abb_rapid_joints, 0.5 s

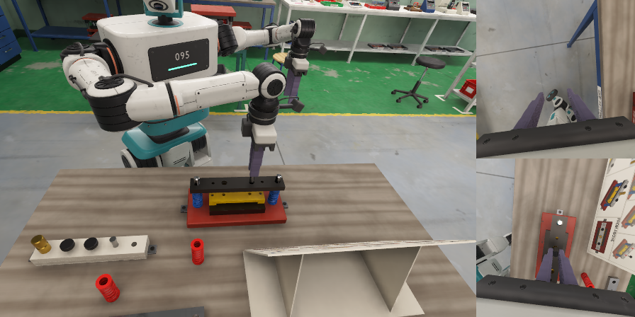R joints 96 9 -87 77 -85 96 14, 486 -2 170, 0 0 -100, 81 -59 0, 15. L joints 128 102 -107 130 -82 110 -95, 270 420 177, 0 0 -100, 81 -59 0, 60. Torso joints 389. Base. Camera 804 -397 643, -53 54 -66, 67 74 7
T_ROB_R: MoveAbsJ [96.1,9.3,-86.5,77.2,-85.0,95.7,14.2], vmax, fine, tool0;
T_ROB_R: g_MoveTo 14.5;
T_ROB_L: MoveAbsJ [127.6,101.8,-107.2,130.3,-82.5,109.7,-95.2], vmax, fine, tool0;
T_ROB_L: g_MoveTo 60.1;
Set_torso [388.9];
Set_base [0.0,0.0,0.0];

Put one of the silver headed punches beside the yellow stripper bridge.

T_ROB_R: MoveAbsJ [94.9,9.5,-87.3,77.6,-85.9,94.5,14.4], vmax, fine, tool0;
T_ROB_R: g_MoveTo 0.0;
Set_base [-0.1,0.0,0.0];
